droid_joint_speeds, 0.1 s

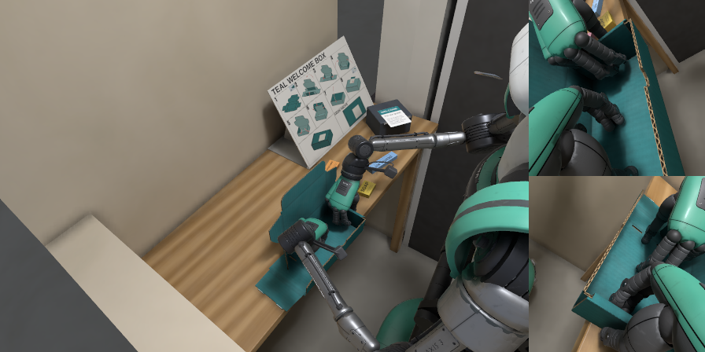R joints 22 28 -40 101 57 -75 -41, 381 -54 24, -7 -8 -99, 16 98 -9, 10, tips 16 31 125, 23 56 124, 6 57 124, -10 43 51, -22 41 51. L joints 17 27 -31 98 59 -70 -57, 416 77 18, 9 0 -100, -11 99 -1, 50, tips 15 -14 124, 24 -79 125, 6 -79 125, -10 -40 66, -22 -39 60. Torso joints 331. Base. Camera 108 590 910, 47 -54 -70, -82 -55 -13

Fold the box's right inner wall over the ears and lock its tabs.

[-0.03, 0.04, 0.09, 0.08, 0.13, 0.02, -0.03, 1.00, 0.000, 0.000, 0.000, 0.000, 0.000, 0.000, 0.000, 0.000, 0.000, -0.010, 0.005, 0.009, 0.000, 0.000, 0.000, -0.01, 0.00, 0.00, 0.01, 0.00, 0.00, 0.00, 0.45, 0.000, 0.000, 0.000, 0.000, 0.000, 0.000, 0.000, 0.000, 0.000, 0.000, 0.000, 0.000, 0.000, 0.000, 0.000, 0.000, 0.000, 0.000, 0.00]
